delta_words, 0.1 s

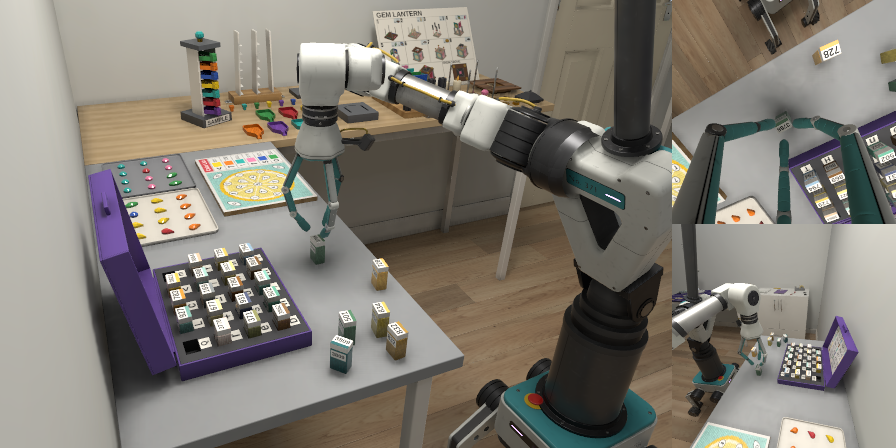R -18 515 903, 0 100 0, -56 0 -83, 30, tips 0 -22 200, 19 11 200, -18 11 200. Base. Camera 594, 1 49 87, 100 -3 0

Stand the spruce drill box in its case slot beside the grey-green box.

R right 1 down 20 tipaway 0 open 1t500500500i500500500m500500500 B500500500
